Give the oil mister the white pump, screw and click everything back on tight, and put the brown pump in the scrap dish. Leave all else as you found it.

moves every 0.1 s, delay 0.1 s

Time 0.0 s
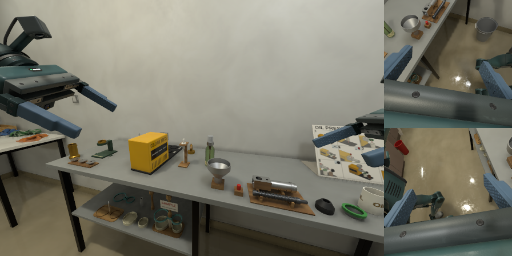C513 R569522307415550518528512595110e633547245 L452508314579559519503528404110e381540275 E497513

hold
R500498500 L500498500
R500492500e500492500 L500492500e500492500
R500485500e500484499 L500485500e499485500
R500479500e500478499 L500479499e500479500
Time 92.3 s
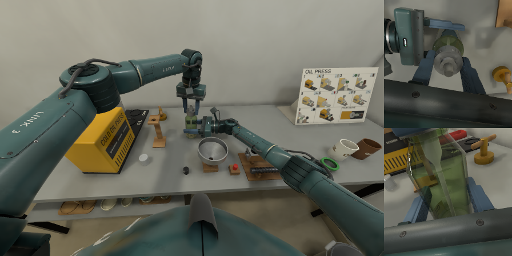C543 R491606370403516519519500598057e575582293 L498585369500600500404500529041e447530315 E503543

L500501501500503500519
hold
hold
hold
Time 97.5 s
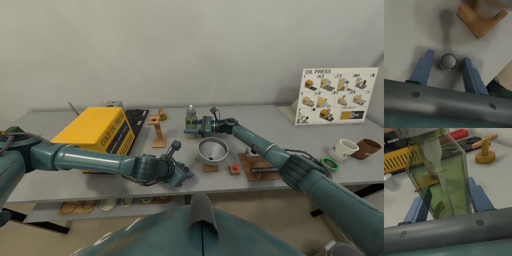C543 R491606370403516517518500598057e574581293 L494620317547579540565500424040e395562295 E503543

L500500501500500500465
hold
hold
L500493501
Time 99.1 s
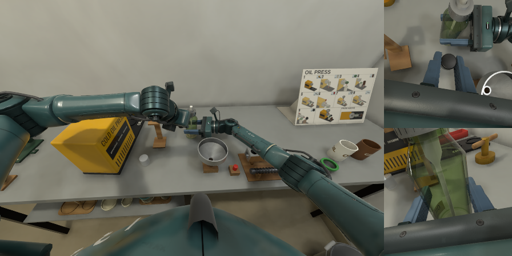C543 R491606370403516517518500598057e575581293 L491577349516579559597500474021e411537308 E503543

L517473522501486500500
L511484514501491500500
L505494507
hold
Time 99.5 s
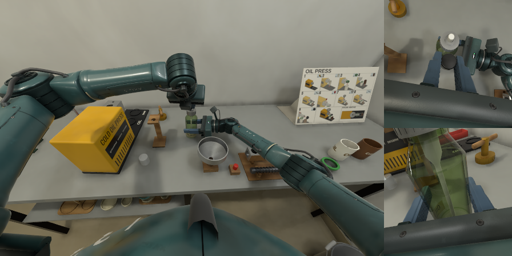C543 R491605370403516517518500598057e575581293 L497567357505579561600500491021e421533312 E503543

L500501501
hold
L501501507
L502502518
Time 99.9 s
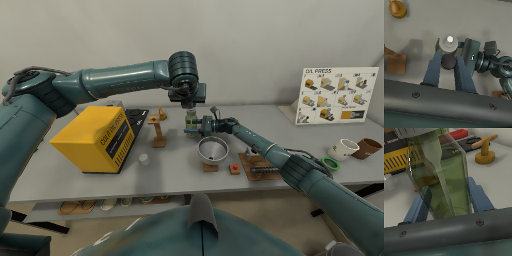C543 R491605370403516517518500598057e575581293 L497567357506579562600500491021e421533312 E503543

L503504526
L503506528
L502509522
L501513514500500500500
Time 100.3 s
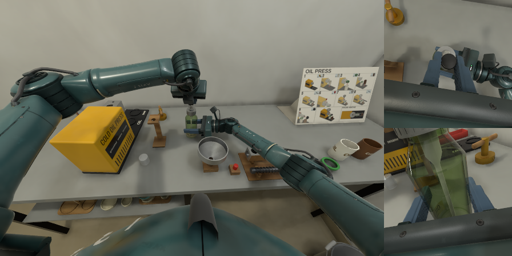C543 R491605370403516517518500598057e575581293 L498568368505579561600500491021e425534313 E503543

L501516507
L501516503
L500514500
L500516500
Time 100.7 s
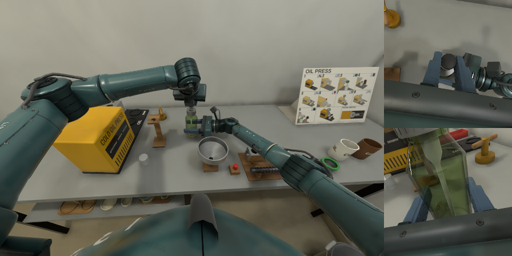C543 R491605370403516517518500598057e575581294 L499574370505579562600500491021e425537313 E503543

L500513501
L500514500
L500516500
hold
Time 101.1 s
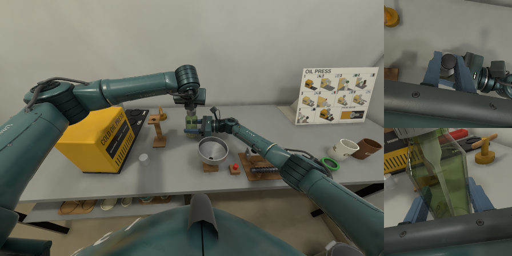C542 R491606371403516518518500598057e575581294 L499576370506577563600500491021e425539314 E503543

hold
L500511501
L500507501
L500503501
L500499501
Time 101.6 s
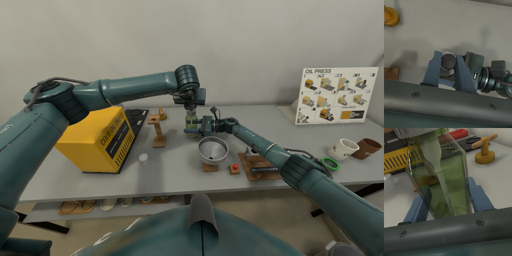C543 R491605370403516517518500598057e575581294 L498576370505578562600500491021e425538313 E503543

L501498501
hold
hold
L500498501500500500519
hold
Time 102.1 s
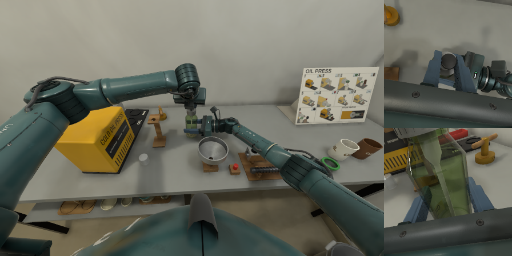C543 R491605370403516517518500598057e575581293 L499576370505579562600500491023e425538313 E503543

L500501500
hold
L500495499
L500484496
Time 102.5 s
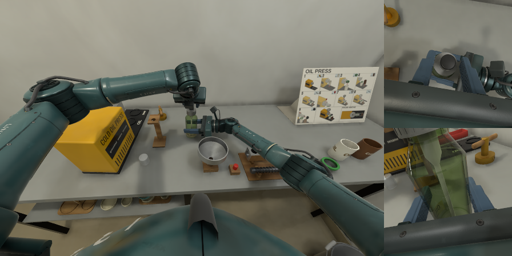C543 R491605370403516517518500598057e575581293 L499575370505579562600500491040e425538313 E503543

L497477491
L492478487500498500500
L483489481500495500500
L474503474500493500500e477497493
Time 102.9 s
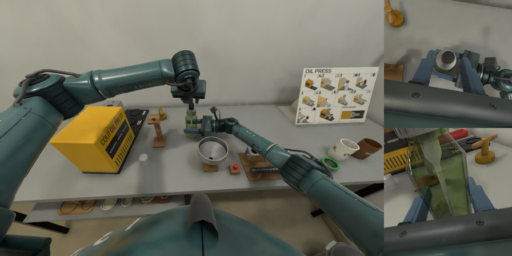C543 R491605370403516517518500598057e575581293 L496566365504578562600500493040e421534312 E503543

L468514469500491500500
L466519467500490500500
L465524466500489500500
L465526466500489500500
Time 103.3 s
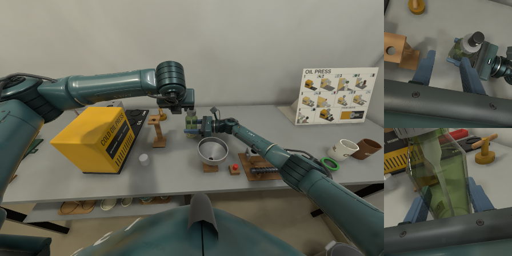C543 R491606370403516517518500598057e575581293 L483572351496578562600500506040e409537308 E503543

L466528468501489501500
L468531469501489501500
L470534470500489500500
L471536471500489500500
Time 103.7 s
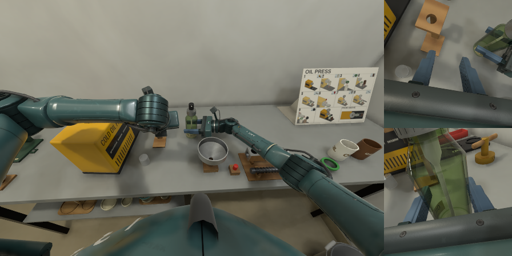C543 R491606370403516517518500598057e575581293 L469585337486577562597500522040e401544303 E503543

L471536472500489501500e487511490
L472536472500490501500e488504491
L476532476500491500500e493499494
L481527481500493500500e496501496
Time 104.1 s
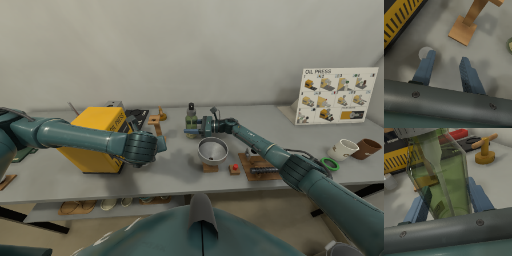C543 R491606370403516517518500598057e574581293 L456600324476577560593500537040e395547299 E503543

L487517488500495500500
hold
L499502500
hold
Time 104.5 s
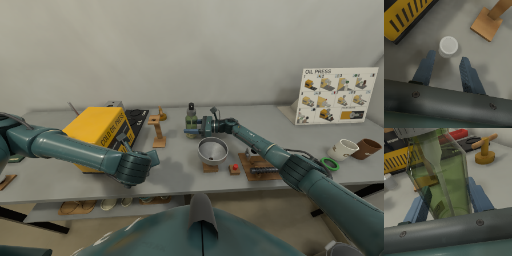C543 R491606370403516517518500598057e575581293 L452606320473577558590500543040e394548298 E503543

hold
L497509507500500500515
L494518513
L493521515
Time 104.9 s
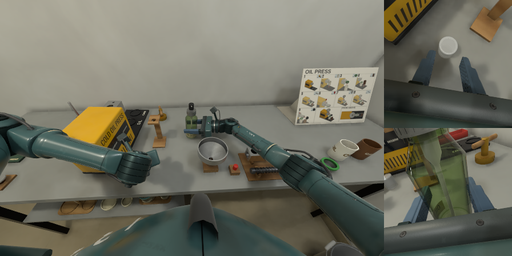C543 R491606370403516517518500598057e575581293 L451608322473576558590500543048e393549297 E503543

L494520514
L494518513
L494516512
L497509508
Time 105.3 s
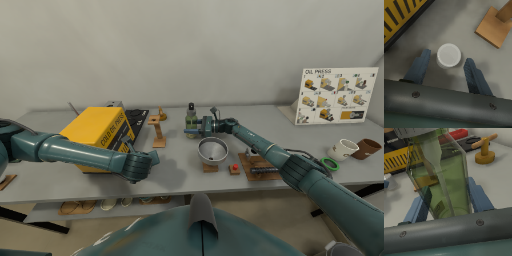C543 R491606370403516517518500598057e575581293 L448617328473576558590500543055e392552295 E503543

L499503503
hold
hold
hold
hold
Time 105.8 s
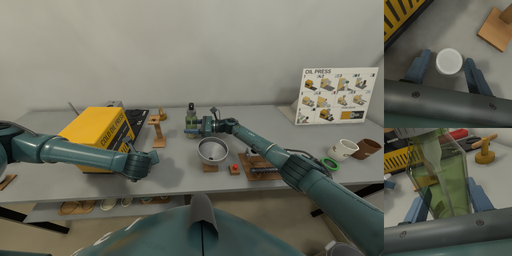C543 R491606370403516517518500598057e575581293 L448618329473576558590500543055e392552295 E503543

L501501500
hold
hold
L500500500
hold
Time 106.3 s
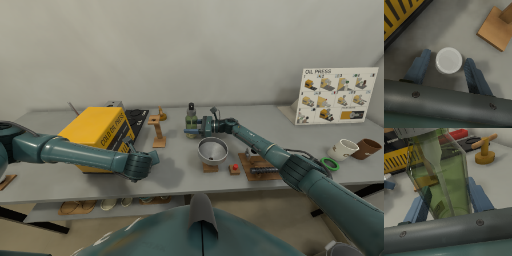C543 R491606370403516517518500598057e575581293 L448618329473576558590500543055e392552295 E503543

hold
L500500501499500501460
L500500501499500501460
L500501501500500500460
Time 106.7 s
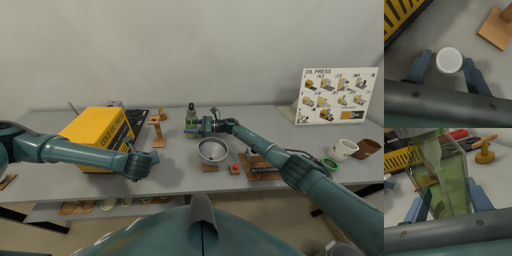C543 R491606370403516517518500598057e575581293 L448618329472577558590501543044e392552295 E503543

L500501501500500500460
L500501501500500500465
hold
L500494500
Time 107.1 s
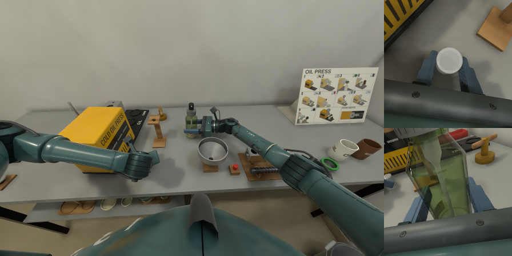C543 R491606370403516517518500598057e575581293 L448618329472576558590500543034e392552295 E503543

L500480501e497488500
L504466503500502500500e496480501
L510457507500505500500e497476502
L516454510500508500500e501474504
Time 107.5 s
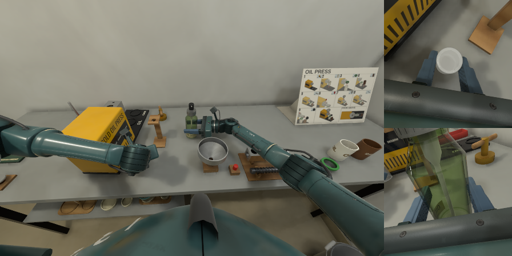C543 R491606370403516517518500598057e574581293 L450605330475577559592500539034e391545296 E503543

L521452514500510500500
L525453516499511500500
L529456518499511500500
L534461521500512500500
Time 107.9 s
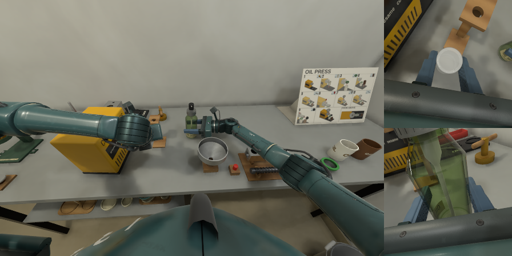C543 R491606370403516517518500598057e575581293 L460585336484577562597500525034e395534299 E503543

L538466523500512500500
L541471525500512500500e527483515
L544476526500511500500e531485516
L546480527501511499500e532489515
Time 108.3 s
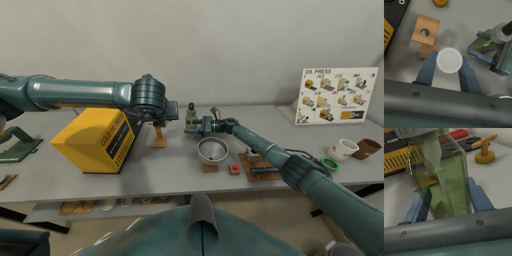C543 R491606370403516517518500598057e575581293 L478571346495577563600501507034e406527305 E503543

L546482527501511499500
L541484525500510500500
L533488520500508500500
L521493513500505499500
